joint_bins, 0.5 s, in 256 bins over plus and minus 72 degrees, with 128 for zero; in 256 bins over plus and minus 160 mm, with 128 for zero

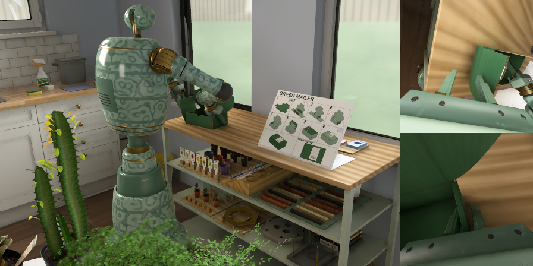R joints 60 33 -92 103 45 -87 105, 498 -137 27, 57 -5 -82, 5 -99 10, 24. L joints 56 52 -71 108 97 -67 73, 438 156 89, 10 -50 -86, 9 -86 50, 45. Torso joints 360. Base. Camera -993 -1754 677, 60 74 -31, 77 -64 -4

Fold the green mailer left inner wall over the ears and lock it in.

128 128 128 128 128 128 128 55 126 113 125 134 90 130 150 105 128 128 128 128
